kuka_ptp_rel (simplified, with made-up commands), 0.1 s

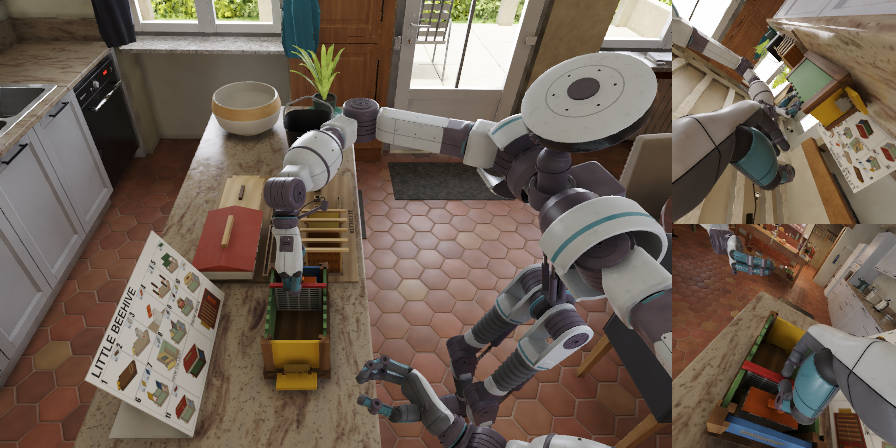R joints 106 36 -89 95 105 -58 -23, 695 11 1102, -7 0 -100, 21 98 -2, 0, tips 24 43 133, 27 70 136, 9 56 78. L joints 69 94 -85 126 -122 -42 96, 576 343 1153, 96 -13 24, 15 99 -7, 26, tips 21 -35 153, 29 -81 154, 6 -81 155. Torso joints 520. Base. Camera 712 767 1986, -12 -74 -66, -99 14 2

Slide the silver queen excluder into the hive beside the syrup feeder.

R: PTP_REL {A1 -0.18, A2 0.00, A3 -0.03, A4 -0.03, A5 -0.12, A6 0.11, A7 -0.07}
R: GRIP(0.4)
L: GRIP(26.0)
